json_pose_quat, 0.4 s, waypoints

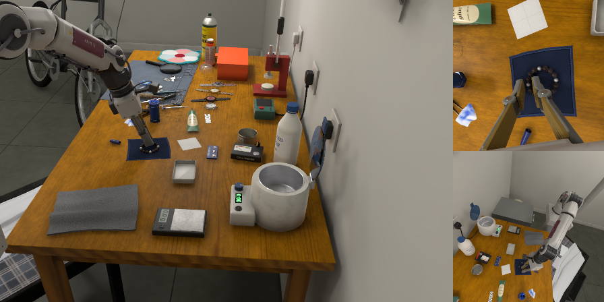R 325 676 24, 27 17 -95, 30 -95 -9, 16. Camera 579 -344 669, -1 83 -55, 100 4 4
{"arm": {"position": [0.325, 0.676, 0.024], "rotation": [0.066, -0.976, -0.142, -0.149], "gripper": 0.016}}

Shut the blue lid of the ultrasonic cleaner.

{"arm": {"position": [0.330, 0.673, 0.062], "rotation": [0.066, -0.976, -0.143, -0.154]}}
